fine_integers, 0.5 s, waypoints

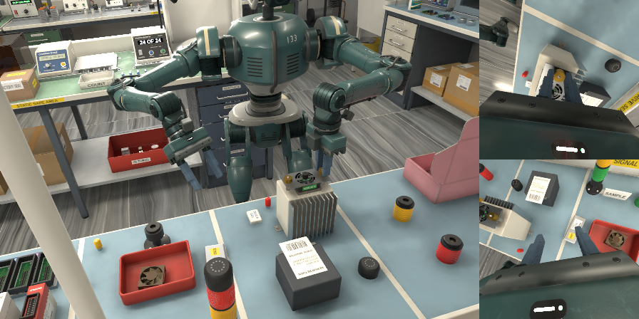R 569 -251 227, 51 40 -76, 63 -78 1, 60. L 522 60 186, 0 0 -100, 95 31 0, 21. Base. Camera 1288 -219 756, -83 6 -55, 11 99 -5
56898,-25062,22722,-26002,-9196,-9552,6041,52163,5976,18648,-18477,-25399,-18,2076,0,0,0

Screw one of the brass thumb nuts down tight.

56928,-25110,22664,-26000,-9194,-9550,6041,52163,5976,18048,-23545,-20816,-22,0,-57,-27,-2
